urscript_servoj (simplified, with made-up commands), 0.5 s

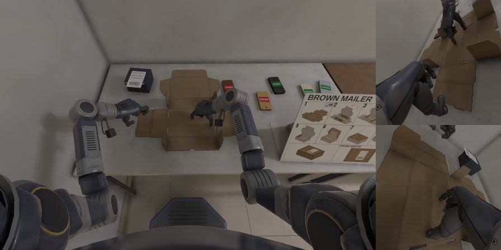R joints -1 25 -5 70 35 -76 -63, 519 -65 16, 1 0 -100, 40 92 0, 55, tips 15 -1 125, 15 94 126, 6 43 74, -10 40 66, -21 39 59. L joints 36 16 -18 88 49 -82 -70, 495 217 70, 18 -11 -98, -59 79 -20, 28, tips 16 -17 107, 16 -77 108, 6 -44 74, -10 -41 66, -21 -39 60. Torso joints 618. Base. Head 0 59. Camera 98 1 683, 51 0 -86, 0 -100 0
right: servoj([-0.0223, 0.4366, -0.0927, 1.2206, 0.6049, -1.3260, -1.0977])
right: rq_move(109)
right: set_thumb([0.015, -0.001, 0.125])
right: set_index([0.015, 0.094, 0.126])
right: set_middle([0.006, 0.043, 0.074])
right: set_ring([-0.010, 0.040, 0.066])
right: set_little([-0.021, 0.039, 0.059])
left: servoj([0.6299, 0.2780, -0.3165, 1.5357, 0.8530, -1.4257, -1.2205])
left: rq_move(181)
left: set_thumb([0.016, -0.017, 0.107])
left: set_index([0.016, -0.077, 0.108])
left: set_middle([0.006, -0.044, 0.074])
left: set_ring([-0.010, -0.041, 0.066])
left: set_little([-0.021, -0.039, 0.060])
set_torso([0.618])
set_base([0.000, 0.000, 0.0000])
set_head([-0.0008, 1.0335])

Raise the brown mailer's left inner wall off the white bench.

right: servoj([-0.0185, 0.4143, -0.0852, 1.2005, 0.6220, -1.3005, -1.1210])
right: rq_move(148)
right: set_thumb([0.023, 0.002, 0.125])
right: set_index([0.014, 0.091, 0.126])
right: set_ring([-0.010, 0.040, 0.065])
left: servoj([0.5986, 0.2896, -0.3438, 1.3608, 0.7312, -1.2454, -1.3377])
left: rq_move(179)
left: set_thumb([0.017, -0.017, 0.106])
left: set_ring([-0.010, -0.041, 0.065])
set_torso([0.617])
set_base([0.000, 0.000, -0.0002])
set_head([0.0004, 1.0329])
